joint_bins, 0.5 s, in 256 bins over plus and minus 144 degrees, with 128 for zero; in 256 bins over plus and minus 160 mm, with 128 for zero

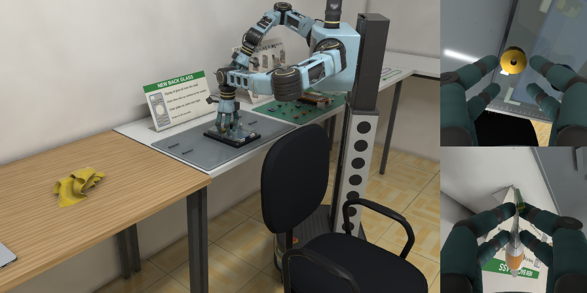R joints 117 53 -118 129 74 -60 -34, 466 -138 152, 44 16 -88, -40 92 -4, 0, tips 19 -4 129, 19 9 129, -19 13 129, -19 -11 130. L joints 77 58 -87 109 -100 84 -57, 448 238 52, 0 0 -100, -32 -95 0, 33, tips 19 25 131, 19 -24 131, -19 -24 131, -19 24 131. Torso joints 663. Base. Camera 301 1733 685, 11 -90 -43, -99 -12 0

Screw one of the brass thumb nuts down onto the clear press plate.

128 128 128 128 128 128 128 0 128 128 128 128 128 128 128 128 128 128 128 128 128 128 128 128 128 128 128 68 128 126 128 128 130 128 128 130 128 128 126 128 128 128 128 128
